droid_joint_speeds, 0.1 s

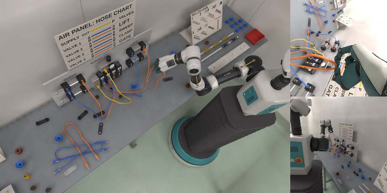R joints 67 -11 89 -21 -105 -55, 606 -235 1364, 31 -61 -73, 86 51 -6, 0, tips 19 36 107, 25 50 109, 7 45 63, -10 43 56, -22 42 51. Torso joints 462. Base. Camera 889 374 2301, -17 -40 -90, -98 17 11

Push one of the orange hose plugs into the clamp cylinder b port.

[0.03, -0.14, -0.33, -0.11, 0.32, 0.22, 1.00, 0.000, 0.000, 0.000, 0.000, 0.000, 0.000, 0.000, 0.000, 0.000, 0.000, 0.000, 0.000, 0.000, 0.000, 0.000, 0.000, 0.000, 0.000, 0.00]
